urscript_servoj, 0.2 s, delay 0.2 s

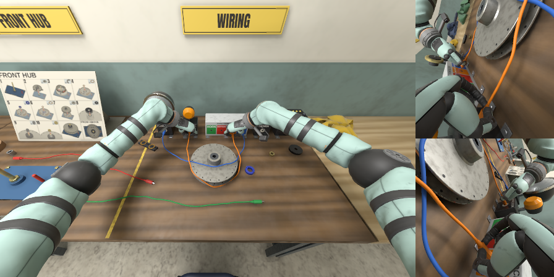R joints 80 47 -60 73 110 -58 -41, 664 -112 31, 36 -3 -93, 10 99 1, 2, tips 14 28 90, 15 47 93, 5 38 52. L joints 73 33 -38 64 103 -77 -47, 672 83 29, 37 -1 -93, 4 100 0, 0, tips 16 -32 90, 16 -44 92, 6 -37 53. Torso joints 169. Base. Head 0 31. Camera 200 0 467, 71 0 -70, 0 -100 0
servoj([1.3883, 0.8228, -1.0547, 1.2766, 1.9226, -1.0126, -0.7181]) # right
rq_move(249) # right
set_thumb([0.014, 0.028, 0.090]) # right
set_index([0.015, 0.047, 0.093]) # right
set_middle([0.005, 0.038, 0.052]) # right
servoj([1.2720, 0.5806, -0.6579, 1.1233, 1.7940, -1.3524, -0.8222]) # left
rq_move(255) # left
set_thumb([0.016, -0.032, 0.090]) # left
set_index([0.016, -0.044, 0.092]) # left
set_middle([0.006, -0.037, 0.053]) # left
set_torso([0.169])
set_base([0.000, 0.000, 0.0000])
set_head([0.0014, 0.5483])

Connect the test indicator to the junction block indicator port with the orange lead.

servoj([1.4167, 0.7838, -1.0572, 1.1842, 2.0131, -1.0998, -0.7142]) # right
rq_move(255) # right
set_thumb([0.014, 0.035, 0.087]) # right
set_index([0.016, 0.040, 0.088]) # right
servoj([1.2761, 0.5778, -0.6559, 1.1102, 1.7961, -1.3531, -0.8294]) # left
set_thumb([0.018, -0.049, 0.079]) # left
set_index([0.020, -0.027, 0.079]) # left
set_head([-0.0005, 0.5484])
